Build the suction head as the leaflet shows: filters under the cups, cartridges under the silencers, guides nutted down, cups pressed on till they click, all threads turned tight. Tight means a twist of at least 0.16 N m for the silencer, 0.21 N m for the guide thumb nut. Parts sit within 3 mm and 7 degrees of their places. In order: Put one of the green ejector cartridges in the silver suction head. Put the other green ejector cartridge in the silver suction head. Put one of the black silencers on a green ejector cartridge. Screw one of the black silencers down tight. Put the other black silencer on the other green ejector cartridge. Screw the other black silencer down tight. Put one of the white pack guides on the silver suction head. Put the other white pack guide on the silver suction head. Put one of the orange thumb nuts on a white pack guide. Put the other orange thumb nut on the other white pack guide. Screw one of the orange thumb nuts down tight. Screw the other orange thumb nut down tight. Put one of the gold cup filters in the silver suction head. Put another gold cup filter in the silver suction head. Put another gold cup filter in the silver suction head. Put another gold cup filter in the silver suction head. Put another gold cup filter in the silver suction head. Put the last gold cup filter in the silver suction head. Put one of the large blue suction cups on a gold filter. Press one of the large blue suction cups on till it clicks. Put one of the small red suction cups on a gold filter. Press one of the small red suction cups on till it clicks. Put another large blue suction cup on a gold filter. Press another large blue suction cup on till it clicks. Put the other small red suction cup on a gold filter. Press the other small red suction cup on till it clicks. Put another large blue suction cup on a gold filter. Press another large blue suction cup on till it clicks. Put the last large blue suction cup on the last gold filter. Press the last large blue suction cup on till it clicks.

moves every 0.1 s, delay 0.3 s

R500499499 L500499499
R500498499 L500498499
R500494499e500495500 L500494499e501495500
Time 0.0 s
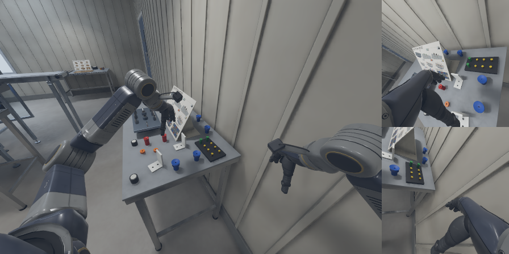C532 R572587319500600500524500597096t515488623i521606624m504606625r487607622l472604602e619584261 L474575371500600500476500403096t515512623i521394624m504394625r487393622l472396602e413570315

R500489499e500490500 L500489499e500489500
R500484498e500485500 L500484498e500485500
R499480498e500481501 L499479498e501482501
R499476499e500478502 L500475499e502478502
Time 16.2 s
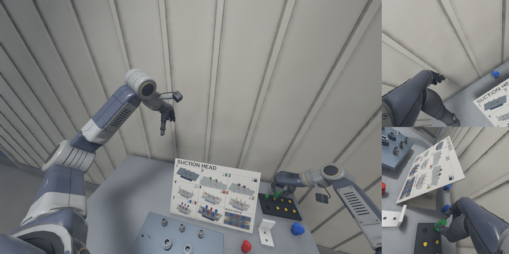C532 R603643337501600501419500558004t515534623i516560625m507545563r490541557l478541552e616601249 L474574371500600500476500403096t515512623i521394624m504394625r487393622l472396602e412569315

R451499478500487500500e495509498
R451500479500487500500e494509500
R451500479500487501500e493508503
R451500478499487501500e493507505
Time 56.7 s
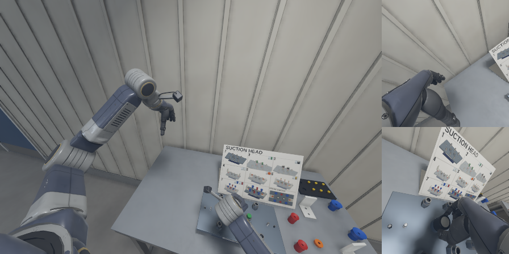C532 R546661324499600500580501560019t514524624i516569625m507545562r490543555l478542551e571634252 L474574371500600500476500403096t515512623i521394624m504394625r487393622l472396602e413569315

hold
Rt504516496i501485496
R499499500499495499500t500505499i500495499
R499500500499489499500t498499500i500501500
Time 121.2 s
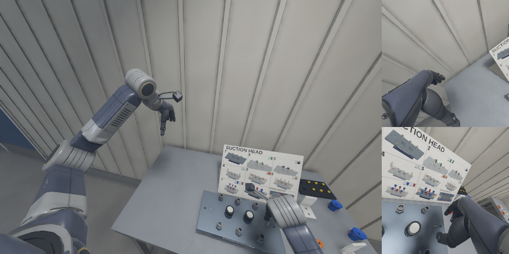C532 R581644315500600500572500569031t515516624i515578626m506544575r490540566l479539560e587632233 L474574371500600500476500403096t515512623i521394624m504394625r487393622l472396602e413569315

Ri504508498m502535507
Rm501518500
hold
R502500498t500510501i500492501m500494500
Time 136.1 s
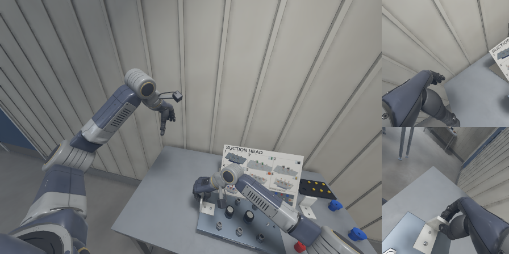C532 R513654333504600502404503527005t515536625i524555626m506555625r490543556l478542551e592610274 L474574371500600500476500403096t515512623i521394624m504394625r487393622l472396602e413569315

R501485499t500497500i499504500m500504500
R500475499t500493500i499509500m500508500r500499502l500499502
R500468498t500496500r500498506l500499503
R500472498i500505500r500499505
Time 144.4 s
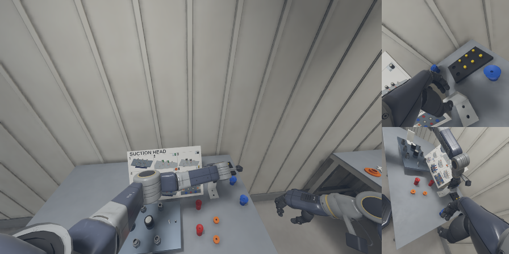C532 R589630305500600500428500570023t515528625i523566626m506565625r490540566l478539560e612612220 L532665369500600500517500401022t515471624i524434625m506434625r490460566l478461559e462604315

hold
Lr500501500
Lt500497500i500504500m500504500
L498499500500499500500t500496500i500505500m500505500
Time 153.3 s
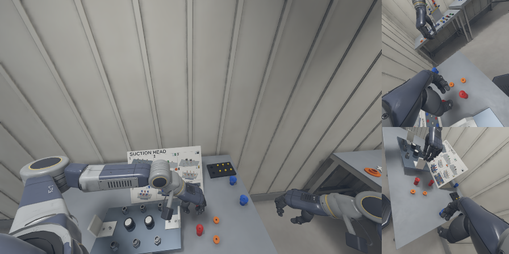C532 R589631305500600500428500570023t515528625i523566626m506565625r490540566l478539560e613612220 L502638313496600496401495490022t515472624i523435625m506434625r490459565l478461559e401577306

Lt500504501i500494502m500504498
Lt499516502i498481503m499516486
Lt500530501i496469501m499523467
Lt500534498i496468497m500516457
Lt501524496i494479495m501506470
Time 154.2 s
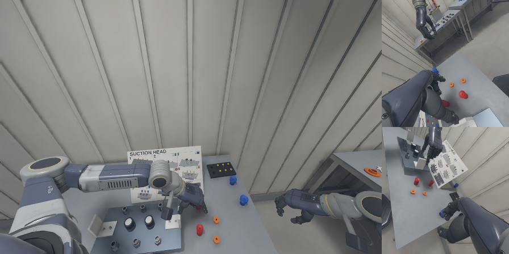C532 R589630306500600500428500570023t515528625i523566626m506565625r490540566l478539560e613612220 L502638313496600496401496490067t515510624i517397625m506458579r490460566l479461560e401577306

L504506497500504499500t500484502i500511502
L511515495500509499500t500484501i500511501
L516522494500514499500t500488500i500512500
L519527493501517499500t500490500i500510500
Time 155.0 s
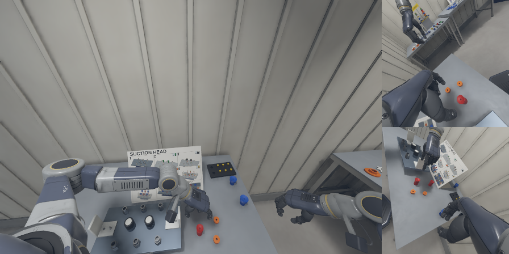C532 R589630306500600500428500570023t515528625i523566626m506565625r490540566l478539560e613612220 L509647311497600497401497510044t515493625i515411625m506457574r490460566l479461560e409583310

L521529492501518498500e532521506
L520529492501518498500t500499500i500503500e532520504
L519530493501519499500t500494499i500508499m500500498r500500499l500500499
L518530494501518499500t500499500i499500500m500499500r500500501l500500501
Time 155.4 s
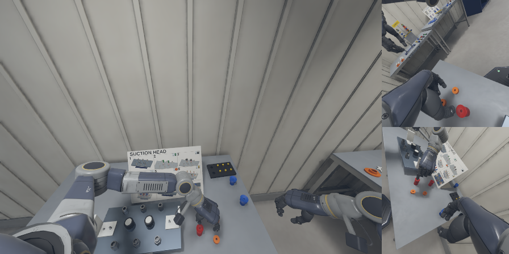C532 R589630305500600500428500570023t515528625i523566626m506565625r490540566l478539560e613612220 L520662308498600499409499542031t515485625i515422626m506457574r490460566l479461560e425594316

L513528495501515499500i500498500m500500501r500500501l500500501
L507524496501510499500m500500501
L503514498501505499500i500499500
L500505499500502499500l500500499
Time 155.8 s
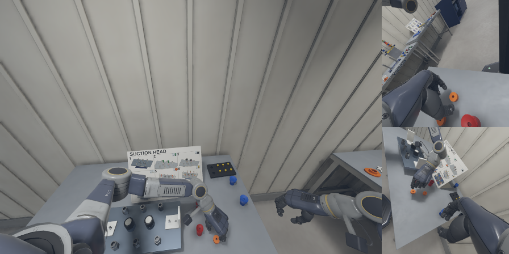C532 R589631305500600500428500570023t515528625i523566626m506565625r490540566l478539560e612612220 L528676305499600499424500565026t515482624i515425625m506456574r490460566l479461560e439603316

hold
hold
hold
hold
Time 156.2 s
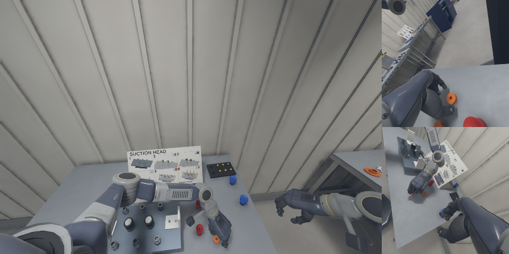C532 R589630305500600500428500570023t515528625i523566626m506565625r490540566l478539560e612612220 L530681304500600500429500570028t515483625i515423625m506456574r490460566l478461560e442605315

hold
L499498500
hold
hold
hold
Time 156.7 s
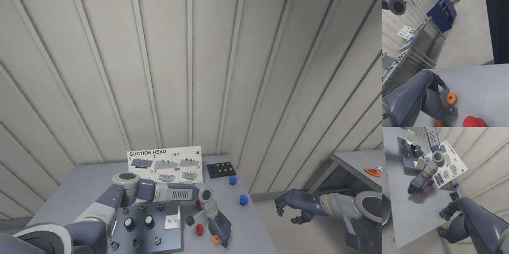C532 R589631305500600500428500570023t515528625i523566626m506565625r490540566l478539560e612612220 L530681305500600500429500570028t515483625i515423625m506456574r490460566l478461559e442605315

L498511500t500492500i500507500e504502499
L498521500t500487500i500512500
L498515499t500488500i500512500
L499504499t500496499i500504499r500500499
Lt501492498i501508498m500500498r500500498l501500498
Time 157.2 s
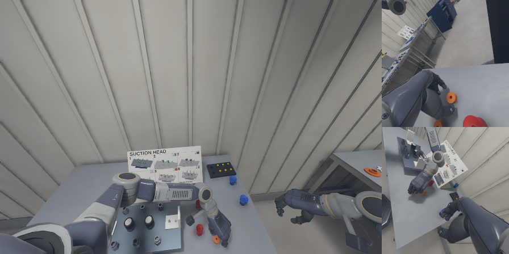C532 R589631306500600500428500570023t515528625i523566626m506565625r490540566l478539560e612612220 L530685305500600500429500570022t515479625i515427626m506457574r490460566l478461559e443607314

Lt501485496i502514496m500500497r500500497
Lt501483495i502516495m500500497r500500497l501499497
L499500499t501482495i502517495m500500497r500500497
Lt502483495m500500497r500500497l501500498
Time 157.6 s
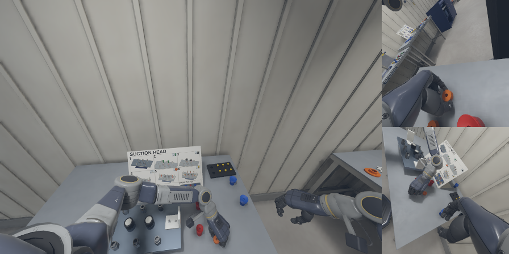C532 R589631306500600500428500570023t515528625i523566626m506565625r490540566l478539560e612612220 L529687305500600500429500570013t515473624i515433625m506456573r490460565l479461558e443607314

L499498499i503517495m500500497r500500497l500500498
L499488499m500500497r500500497l500500498
L499476499
L499461500m500500497r500499497l500499498e493480511
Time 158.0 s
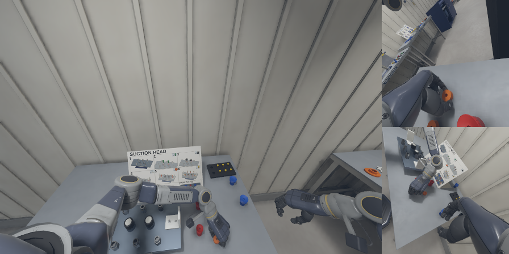C532 R589631305500600500428500570023t515528625i523566626m506565625r490540566l478539560e612612220 L529687305500600500429500570012t515472624i515434625m506456569r490460561l479460555e443607314

L499450500e492474514
L499446499m500500497l500499498e493473513
L498446498e494474511
L498445499m500499498r500499499l500499499e495472510
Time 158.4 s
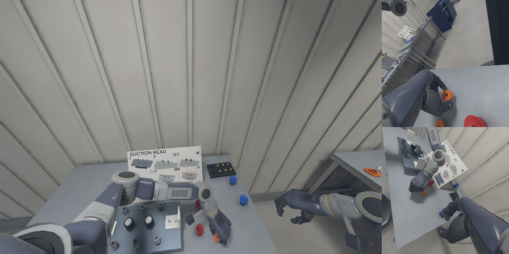C532 R589631305500600500428500570023t515528625i523566626m506565625r490540566l478539560e612612220 L530677305500600500429500570012t515472624i515434625m506456566r490460559l479460553e441602316

L499445499e498472509
L499446499
L499448499r499498499
L499458499e501479505
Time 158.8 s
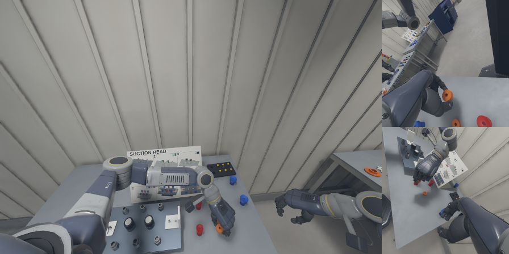C532 R589630305500600500428500570023t515528625i523566626m506565625r490540566l478539560e613612220 L529649305501600500429500570012t515472624i515434625m506456563r490459557l478458551e437586322

L499471499
L499485499
L499495499
hold
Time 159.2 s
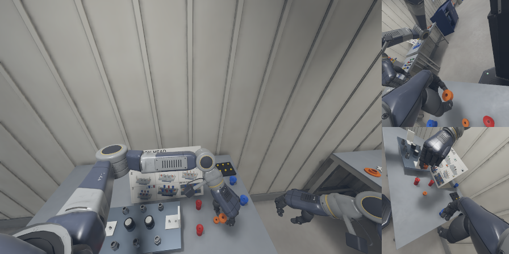C532 R589630305500600500428500570023t515528625i523566626m506565625r490540566l478539560e613612220 L529629305500600500429500570013t515472624i515434625m506455563r490457556l478458551e436577325

hold
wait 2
L499500499
hold
hold
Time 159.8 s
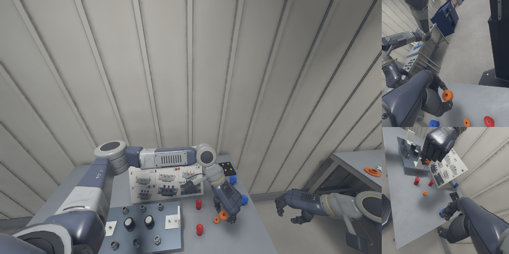C532 R589630305500600500428500570023t515528625i523566626m506565625r490540566l478539560e613612220 L529627305500600500429500570013t515472624i515434625m506455563r490457556l478458551e436577325

B499503504
B497514515
L497500499 B494528531
B491541546
B488550556
B487555562
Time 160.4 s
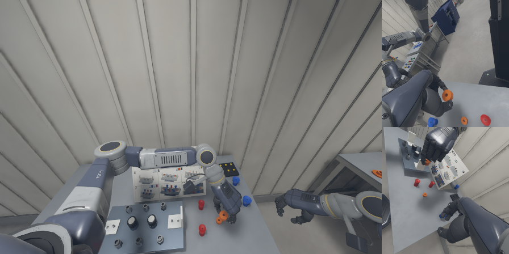C532 R587631306499600500428499570023t515528625i523566626m506565625r490540566l478539560e609612221 L528627305499600500429500570013t515472624i515434625m506455563r490457556l478458551e432577325

B486555563
B487550558
B490542549
B493531536
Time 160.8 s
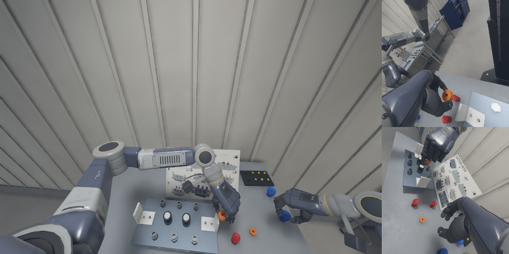C532 R589630305501600500428500570023t515528625i523566626m506565625r490540566l478539560e614612219 L529627304501600499429501570013t515472624i515434625m506455563r490457556l478458551e437577323

B496518521
hold
hold
hold
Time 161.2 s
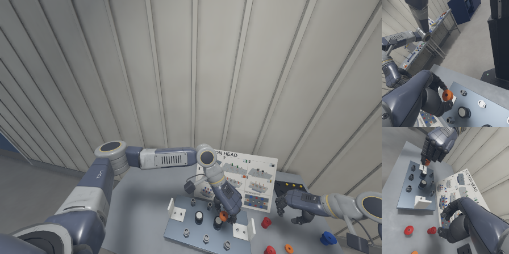C532 R590630305501600500428500570023t515528625i523566626m506565625r490540566l478539560e615612220 L531627305501600500429501570013t515472624i515434625m506455563r490457556l478458551e439577325

hold
Lt503483495
hold
hold
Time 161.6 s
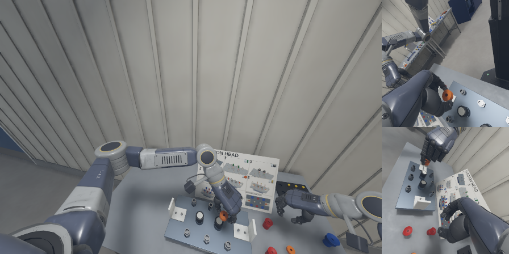C532 R588631306500600500428500570023t515528625i523566626m506565625r490540566l478539560e611612220 L529627305500600500429500570013t515472624i515434625m506455563r490457556l478458551e435577325

hold
hold
hold
Ri501501500
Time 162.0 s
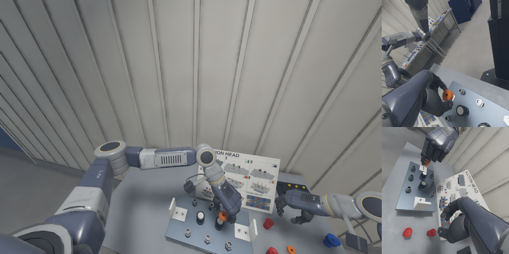C532 R589630305500600500428500570023t515528625i523566626m506565625r490540566l478539560e613612220 L530627305500600500429501570013t516472624i515434625m506455563r490457556l478458551e437577325

Rt500492501i500510502m499494496
Rt499478502i497525502m499482479
Rt499467500i495533499m499479462
Rt500469497i493528496m499488459
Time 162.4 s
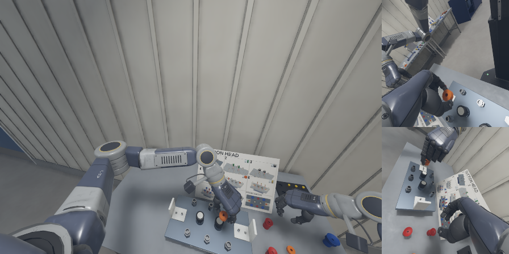C532 R589630305500600500428500570025t515526625i524569626m506564624r490540566l478539560e612612220 L529627305500600500429500570013t516472624i515434625m506455563r490457556l478458551e436577325

Rm501497473
Ri496506498m501498491
Rm501499496
hold
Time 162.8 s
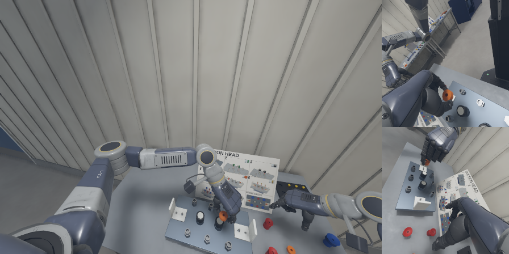C532 R589630305500600500428500570068t515491624i517603625m505544578r490540566l478539560e613612220 L529627305500600500429500570013t516472624i515434625m506455563r490457556l478458551e436577325

R500503498t500511501i500492501 L494500501500499500500
R504512496500499500500t500516501i500484502 L486500505500497500500
R510524494500497500500t500514500i500484501 L475500511500494500500
R515535491500496500500t500511500i500487500 L462501517500491500500e460501486
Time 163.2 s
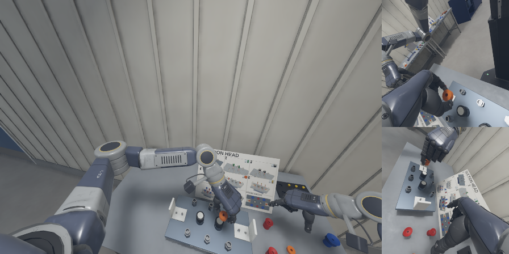C532 R589631305500600500428500570067t515491624i515603624m506543575r490540566l478539560e612612220 L529627305500600500428500570013t516472624i515434625m506455563r490457556l478458551e435577324

R518542490500496500500t500514500i500488500 L455502520500489500500e454500481
R520544489500495499500t500505500i500499500 L453502521500489500500e454501477
R520545489500495499500t500508500i500495500m500500498r500500499l501500499 L453501522500489500500e458502474
R521545489500496500500t500503500i500495500m500501500r499500500l501500500 L454501522500488501500e463501473
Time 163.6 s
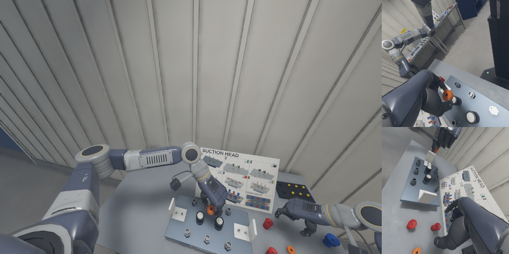C532 R596646302500600500425500566039t515509624i515583625m506543575r490540566l478539560e607617215 L514628312500600500420500560013t516472624i515434625m506455563r490457556l478458551e419578318

R520545490500496500500i500495500r500500501 L454502522500488501500e467501472
R519545490500495499500m500500501r500500501 L454502522500489500500e470501471
R515541492500496499500t500506499i500494499m500500499r500500499l500500499 L454502522500489500500e474500472
R509531495500497500500t500501500i500498500m500499500r500501500l500499500 L453502522500489501500e478501473
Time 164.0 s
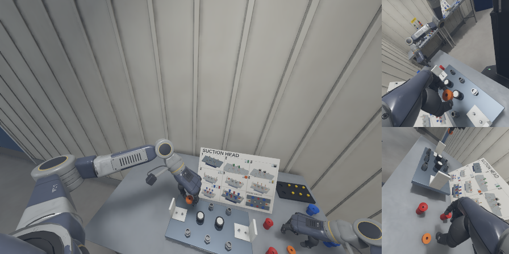C532 R605666298500600500420500560030t515516624i515578625m506544574r490540566l479539559e603621213 L494629322500600500410500545013t516472624i515434625m506455563r490457556l478458551e402579306

R504520497i500501500l500499500 L453502522500489501500e481501474
R501508498m500500501r500500501l500500501 L454502521500489501500e484498477
Ri500501500 L459501519500490501500e488497482
L469500514500492500500
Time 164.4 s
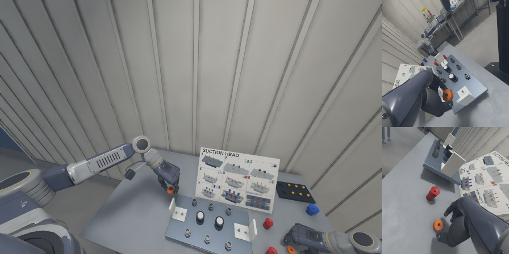C532 R610681296499600500418500557027t515518624i515576625m506543574r490540566l479539559e602622215 L473630332500600500404500529013t516472624i515434625m506455563r490457556l478458551e391580293

L481500509501495500500t500483495
L492500503
hold
hold
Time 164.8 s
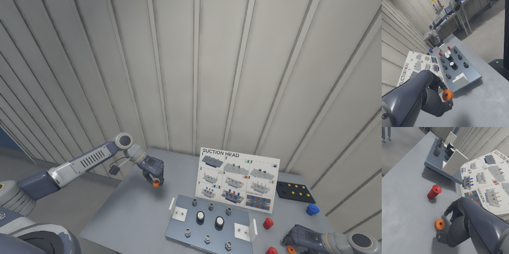C532 R610681296500600500418500557028t515517624i515577625m506543575r490540567l479539560e602622215 L459630339501600500401501517013t516472624i515434625m506455563r490457556l478458551e387579286

hold
hold
hold
Lt503483495
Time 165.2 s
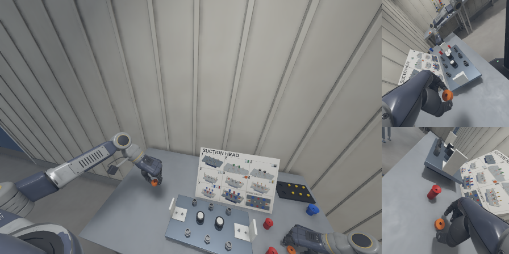C532 R610681296500600500418500557028t515517624i515577625m506543575r490540567l479539560e602622215 L458630339500600500401500516013t514472624i515434625m506455563r490457556l478458551e387579286

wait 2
R499511500t500508500i500493500 L507501495500505500500
R499521501t500512500i500488500 L515504491500511500500
R500515500t500512500i500488500 L520505489500515500500
Rt500502499i500497499m500500499r500500499l500500499 L522506488500517500500e512501519
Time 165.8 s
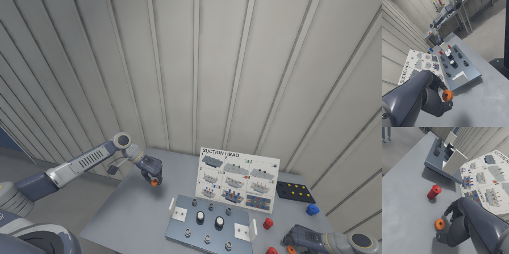C532 R610681296500600500418500557028t515517624i515577625m506543575r490540567l479539560e602622215 L458630339500600500401500517013t515472624i515434625m506455563r490457556l478458551e387579286

R500500499t501506498i501493498m500500498r500500498l500500498 L522506487500517500500e514499521
Rt501513496i502487496m500500497r500500497l501500497 L522505488500517500500
Rt501516496i502485496m500500497r500500497 L522506488500517500500
Rt501516496i502485496m500500497r500500497l501501497 L522507487500517500500
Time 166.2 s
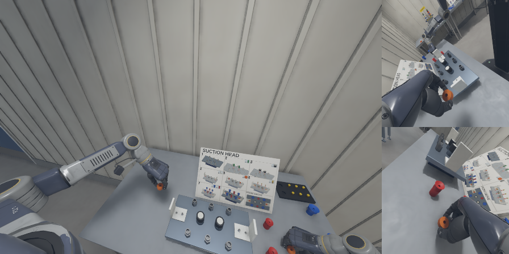C532 R610687296500600500418500557015t515526624i515568625m506544574r490540566l478539560e601623217 L468633334500600500408500540013t515472624i515434625m506455563r490457556l478458551e393580294

Ri502485496m500500497r500500497 L522507487500517500500
R500498499m500500497r500500497l500500498 L521507488500517500500e522502521
R500488499m500500497r500500497l500500498 L520510489500517500500e522501520
R500475499500499500500 L518513489500517500500e523504518
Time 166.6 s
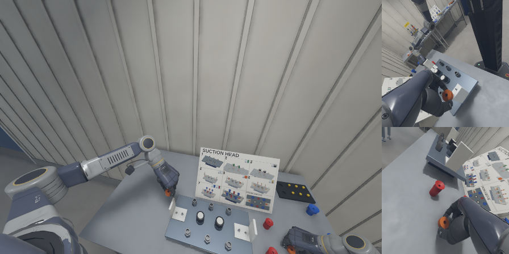C532 R610687296500600500418500557013t515527624i516567625m507544570r490540562l479540556e601623217 L478636329500600500422500562013t515472624i515434625m506455563r490457556l478458551e400582303

R499461499500493500500m500500497r500501497l500501498 L515517490500517500500e523507515
R499451499500487500500 L512520492500517499500e524508514
R499446500500484500500m500500497l500501498 L509522494500518499500
R499446500500483500500t502516496m500501498r500501499e526475511 L505524496500517500500
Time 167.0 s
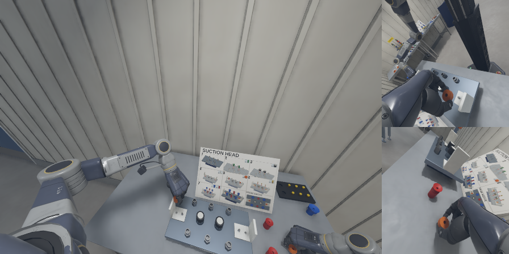C532 R610681296500600500417500556013t515527624i516567625m507544567r490540559l479540554e602622215 L485640325499600500439500579013t515472624i515434625m506455563r490457556l478458551e407583309

R499446499500483500500e525473513 L502525498500517500500
R498447499500483500500e521474515 L500524498500516500500
R490449501500484501500m500501499r499501499l500501499e519474517 L499522498500513500500
R480454503500484501500e520469517 L499518499500508500500
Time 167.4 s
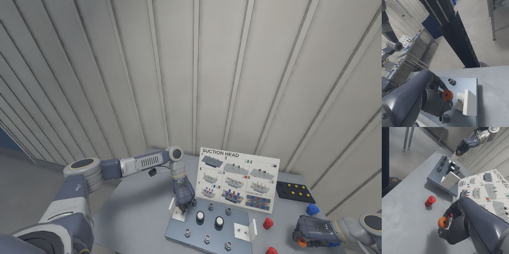C532 R610656296501600500406500533013t515528624i516567625m507544564r490541557l478541551e614610219 L490652323500600500465500594013t515472624i515434625m506455563r490457556l478458551e419588315

R466468506500484500500e515474519 L499510499501504500500
R454483508499484500500e510480522
R448493510499484500500e505488527
R447498510500484500500e499496532
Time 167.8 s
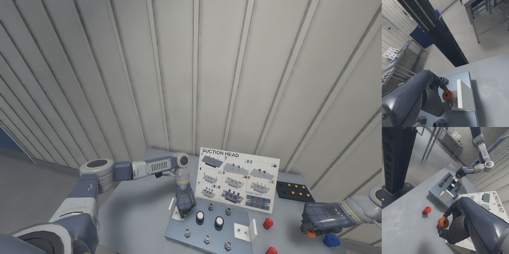C532 R604635297500600501400500508014t515528624i516567625m507545563r490542556l478542551e621598226 L490661323500600499481501598013t515472624i515434625m506455563r490457556l478458551e424591317

R446500510500483501500e495501535
R447500510500483501500e492501539
R448502510501484500500e489501540
R450508509501484500500e485502540
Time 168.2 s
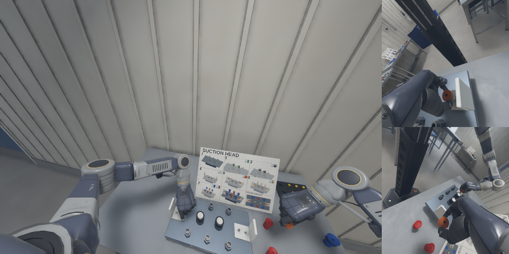C532 R581632301501600500401501483014t515528624i516567625m507545563r490542556l478542551e622595239 L490661323500600500482500598013t515472624i515434625m506455563r490457556l478458551e424591317

R458522507500484501500e482507535
R469536505500484501500e481512527
R484546502500484500500e483514518 L500500499
R495549500501485500500e485513511
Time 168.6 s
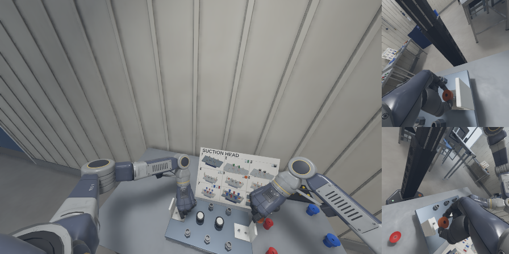C532 R559635306501600500409500458014t515528624i516567625m507545563r490542556l478542551e616597256 L490661323500600500482500598013t515472624i515434625m506455563r490457556l478458551e424590317

R500541499501489500500
R501529498501493500500
R500514499501496500500t503515496r500501500
R499503499500499500500
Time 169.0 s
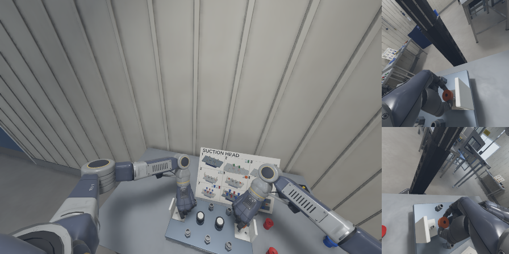C532 R553656307500600500421500439014t515528624i516567625m507545563r490542556l478542551e609603261 L490661323500600500482500598013t515472624i515434625m506455563r490457556l478458551e424591316

hold
R500499499
hold
R500502499
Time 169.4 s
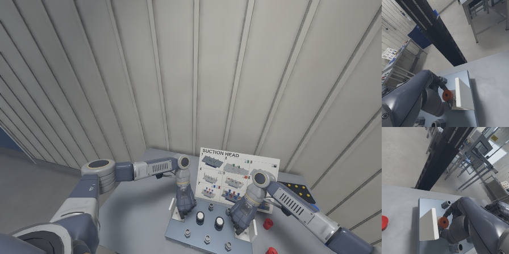C532 R553662307500600500424500435014t515528624i516567625m507545563r490543556l478542551e608604262 L490661323500600500482500598013t515472624i515434625m506455563r490457556l478458551e424591317

R500504499
R500504499
R500504499
R499504499
